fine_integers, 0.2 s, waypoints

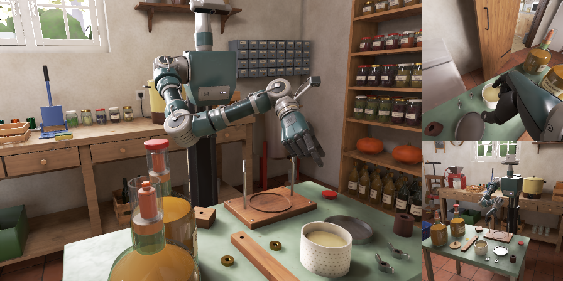R 642 144 233, 37 45 -82, 76 -65 -1, 43, tips 15 7 124, 15 86 125, 6 43 74, -10 41 66, -21 39 59. Base. Camera 1228 -298 455, -94 25 -24, 27 96 -4
64159,14412,23275,-25105,-11623,-7971,4261,1517,729,12400,1523,8641,12545,607,4340,7428,-1018,4052,6628,-2105,3927,5938,0,0,0

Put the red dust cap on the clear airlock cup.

61669,19020,21344,-24796,-12028,-7994,4238,1512,741,12402,1527,8661,12545,572,4329,7351,-1024,4071,6636,-2146,3915,5878,1,1,2
